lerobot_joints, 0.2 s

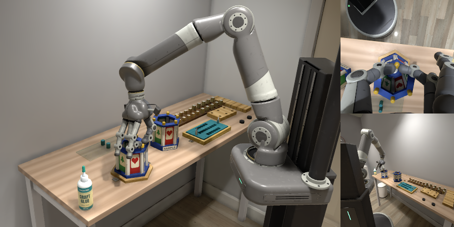R joints 42 19 29 108 -22 76 -81, 501 -97 147, -12 18 -98, 69 73 5, 5, tips 0 -16 159, 30 98 174, 0 13 160, -30 99 174. Torso joints 647. Base. Camera 524 1062 788, -10 -91 -40, -100 9 4
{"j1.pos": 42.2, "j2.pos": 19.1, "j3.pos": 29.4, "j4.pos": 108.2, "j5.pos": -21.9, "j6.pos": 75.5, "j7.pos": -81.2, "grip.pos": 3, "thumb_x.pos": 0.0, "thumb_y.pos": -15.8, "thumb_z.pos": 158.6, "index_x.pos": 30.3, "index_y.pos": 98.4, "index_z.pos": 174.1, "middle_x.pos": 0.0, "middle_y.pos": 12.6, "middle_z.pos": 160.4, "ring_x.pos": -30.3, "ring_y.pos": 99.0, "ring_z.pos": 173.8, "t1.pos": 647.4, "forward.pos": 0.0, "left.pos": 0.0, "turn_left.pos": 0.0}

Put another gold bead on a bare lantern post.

{"j1.pos": 42.2, "j2.pos": 19.2, "j3.pos": 29.3, "j4.pos": 108.3, "j5.pos": -21.9, "j6.pos": 75.2, "j7.pos": -81.2, "grip.pos": 0, "thumb_x.pos": 0.0, "thumb_y.pos": 2.2, "thumb_z.pos": 146.6, "index_x.pos": 30.3, "index_y.pos": 96.9, "index_z.pos": 174.9, "middle_x.pos": 0.0, "middle_y.pos": -14.4, "middle_z.pos": 141.4, "ring_x.pos": -30.3, "ring_y.pos": 96.5, "ring_z.pos": 175.6, "t1.pos": 647.4, "forward.pos": 0.0, "left.pos": 0.0, "turn_left.pos": 0.0}
